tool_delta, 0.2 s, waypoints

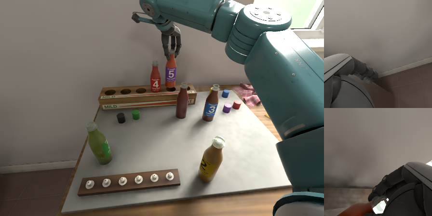R 38 202 602, 4 100 4, 60 -6 79, 18, tips 15 30 124, 24 63 125, 6 64 125. L -486 126 -90, 0 100 0, 58 0 -81, 96, tips 15 12 123, 21 -106 124, 4 -106 125. Base. Head -35 39. Camera 447, 0 63 78, 100 0 0

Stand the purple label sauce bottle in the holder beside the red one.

R497502499500500500485t501515496i499493498m500493497 L503502498500500500500 B499499500
